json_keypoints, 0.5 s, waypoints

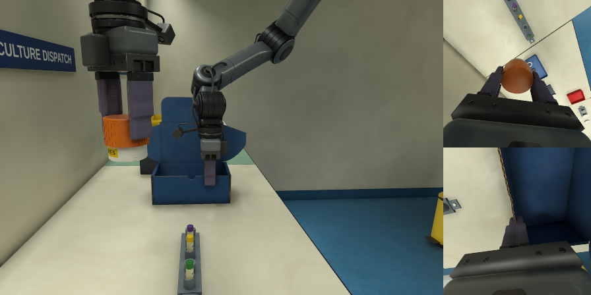R 334 -49 71, 0 0 -100, 49 -87 0, 2. L 271 331 280, 0 0 -100, -97 26 0, 58. Base. Camera -14 636 346, 40 -89 -23, -91 -42 2
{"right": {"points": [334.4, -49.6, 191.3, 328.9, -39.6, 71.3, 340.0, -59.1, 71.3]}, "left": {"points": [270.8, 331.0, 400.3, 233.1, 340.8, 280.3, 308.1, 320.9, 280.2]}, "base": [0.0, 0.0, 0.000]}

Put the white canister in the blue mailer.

{"right": {"points": [315.2, -85.4, 190.3, 306.0, -80.5, 70.3, 323.7, -89.7, 70.3]}, "left": {"points": [270.6, 330.6, 400.3, 237.6, 339.1, 280.3, 303.2, 321.7, 280.2]}, "base": [-0.1, 0.1, 0.000]}
